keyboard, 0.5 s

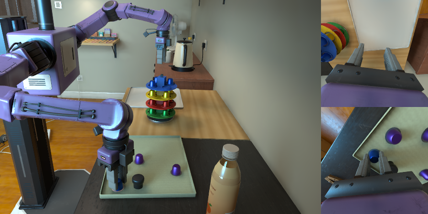R -107 462 543, 0 100 0, 56 0 83, 26. L 14 254 1257, 0 100 0, 28 0 96, 56. Base. Camera 490, 1 38 92, 100 -3 0

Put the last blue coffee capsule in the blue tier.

R> d18 r61 w56 x2
